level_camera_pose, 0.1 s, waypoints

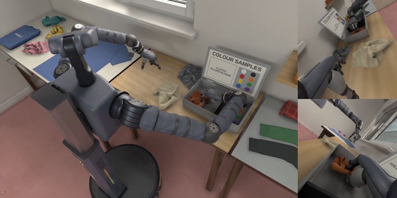R 225 975 814, -35 89 29, -68 -45 58, 0, tips 17 43 122, 23 58 125, 7 58 125, -10 43 56, -22 42 51. L -84 884 1053, 0 100 -1, -99 0 17, 72, tips 15 12 123, 15 -106 124, 6 -43 74, -10 -40 66, -21 -39 59. Base. Camera 1006, -8 75 66, 99 11 0
R556744453465589529432455558000t500500500i500500500m500500500r500500500l500500500 L479721513500600499401500517072t500500500i500500500m500500500r500500500l500500500 B500500500

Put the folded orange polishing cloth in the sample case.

R559744452472593524429463560000t501514494i498492497m499490495r500500501 L479721513500600500401500515072i500502500 B500500499
